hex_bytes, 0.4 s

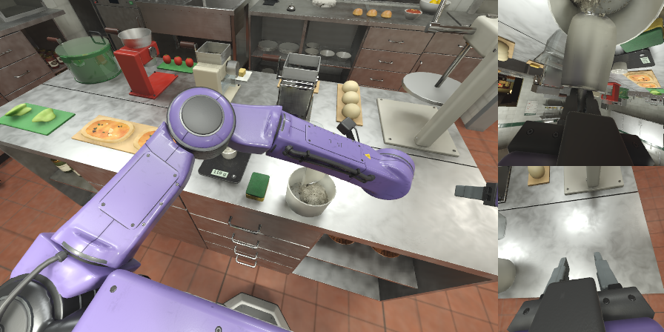R 556 426 254, 12 79 60, 98 0 -20, 50. L 188 406 382, -30 53 79, -93 0 -36, 17. Camera 614, 0 78 62, 100 0 0

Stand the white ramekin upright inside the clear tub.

80080080080080080079176F8B58F05E0A5766CFFF
